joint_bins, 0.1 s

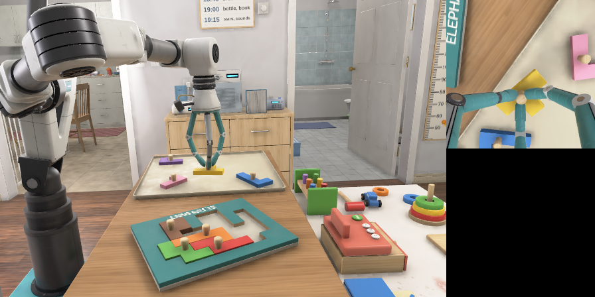R joints 126 51 -105 124 104 -85 -26, 546 -186 85, 0 0 -100, -10 100 0, 10, tips 0 -11 199, 11 6 199, -9 5 199. Torso joints 197. Base. Camera 545 -1063 366, 5 96 -27, 100 -6 -4

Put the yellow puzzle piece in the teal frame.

129 133 125 125 127 128 150 0 128 128 128 128 128 128 128 128 128 129 128 128 128
